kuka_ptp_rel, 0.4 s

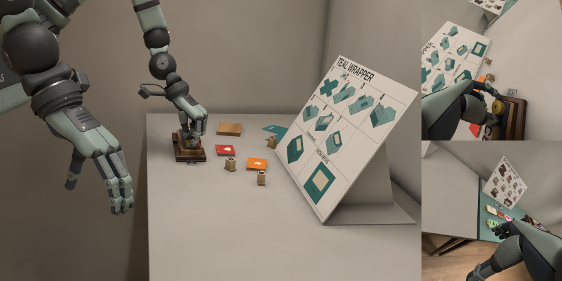R joints 149 65 40 115 69 10 -28, 483 -380 175, 0 0 -100, 94 -34 0, 81, tips 13 -10 103, 18 89 104, 3 90 105, -11 90 102. L joints 139 16 -11 124 -18 18 -39, 467 245 47, 0 0 -100, -95 30 0, 6, tips -2 -26 104, 27 -51 105, 5 -37 59, -8 -35 53. Torso joints 673. Base. Camera 738 -972 461, -17 93 -31, 98 19 4

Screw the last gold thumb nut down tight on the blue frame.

L: GRIP(16.1)
L: SET_thumb({thumb_x 15.7, thumb_y 3.1, thumb_z -0.3})
L: SET_index({index_x -13.7, index_y -3.0, index_z -0.4})
